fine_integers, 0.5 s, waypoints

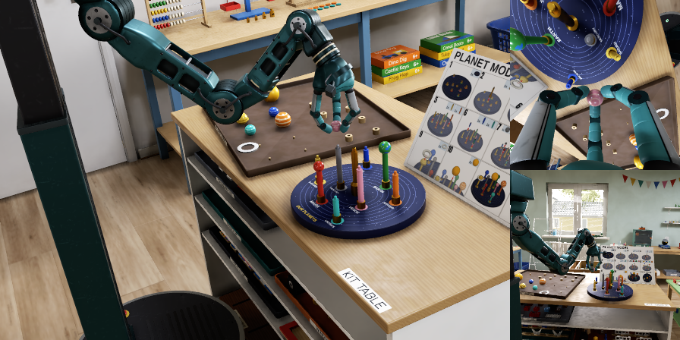R 518 -263 144, -1 1 -100, -53 85 1, 22, tips 0 -19 152, 17 10 152, -17 10 152. Base. Camera -9 -1518 755, 22 86 -46, 94 -31 -12
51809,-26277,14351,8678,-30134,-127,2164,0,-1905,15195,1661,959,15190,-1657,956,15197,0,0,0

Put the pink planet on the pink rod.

49447,-41735,17732,4645,-31009,-36,691,0,-1170,14923,633,358,14715,-633,358,14743,-15,1,-1
